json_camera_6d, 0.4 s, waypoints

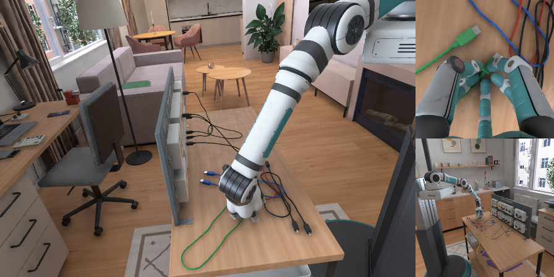R 125 216 807, 22 44 87, 87 32 -38, 21, tips 0 -18 147, 19 -6 146, 11 15 147, -10 15 146, -16 -7 146. Base. Camera 1410, -9 -87 -48
{"arm": {"position": [0.125, 0.216, 0.807], "rotation": [0.444, -0.841, 0.309, 0.868, 0.319, -0.381], "gripper": 0.021, "thumb": [0.000, -0.018, 0.147], "index": [0.019, -0.006, 0.146], "middle": [0.011, 0.015, 0.147], "ring": [-0.010, 0.015, 0.146], "little": [-0.016, -0.007, 0.146]}, "base": [0.000, 0.000, 0.000]}

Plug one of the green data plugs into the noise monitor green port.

{"arm": {"position": [0.126, 0.216, 0.809], "rotation": [0.443, -0.843, 0.306, 0.868, 0.318, -0.381], "gripper": 0.010, "thumb": [0.000, -0.013, 0.145], "index": [0.012, -0.003, 0.144], "middle": [0.007, 0.009, 0.144], "ring": [-0.007, 0.010, 0.144], "little": [-0.010, -0.003, 0.144]}, "base": [0.000, 0.000, 0.000]}
